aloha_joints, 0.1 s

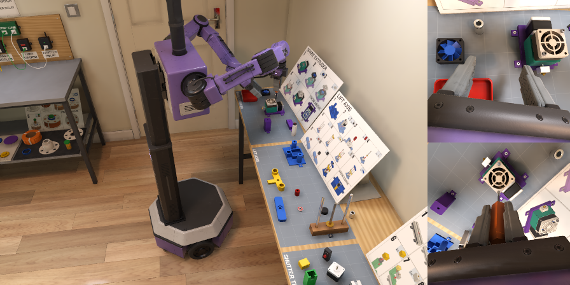R joints 112 8 59 76 96 84 -102, 542 -4 163, 0 0 -100, 71 70 0, 20. L joints 95 53 57 126 13 54 66, 498 125 71, 62 -27 -73, -40 -92 0, 70. Torso joints 754. Base. Camera -204 -1418 1119, 20 74 -64, 95 -30 -5
[1.667, 0.932, 0.991, 2.202, 0.224, 0.943, 1.145, 0.74, 1.962, 0.131, 1.032, 1.321, 1.669, 1.471, -1.782, 0.21, 0.754, 0.000, 0.000, 0.000]

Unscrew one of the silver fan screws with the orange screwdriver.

[1.667, 0.932, 0.992, 2.202, 0.225, 0.943, 1.145, 0.74, 1.968, 0.126, 1.020, 1.318, 1.685, 1.463, -1.061, 0.00, 0.754, 0.000, 0.000, 0.000]
